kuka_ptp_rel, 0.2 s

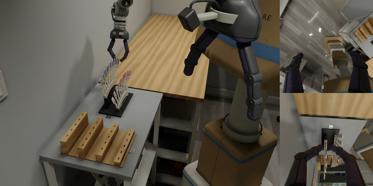R joints 81 92 -145 62 -19 43 -55, 145 -667 175, 21 26 -94, -72 69 3, 16, tips 0 -17 145, 0 16 146. L joints 135 18 -108 96 -83 41 -107, 369 178 536, 0 0 -100, 0 -100 0, 126, tips 0 75 146, 0 -74 147. Torso joints 722. Base. Camera 672 441 770, -43 -72 -54, -87 50 2

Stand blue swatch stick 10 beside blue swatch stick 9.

R: PTP_REL {A1 -5.89, A2 5.17, A3 16.72, A4 3.85, A5 -15.57, A6 -4.26, A7 -10.22}
R: GRIP(18.2)
L: PTP_REL {A1 0.05, A2 0.05, A3 0.00, A4 0.02, A5 -0.03, A6 0.04, A7 -0.04}
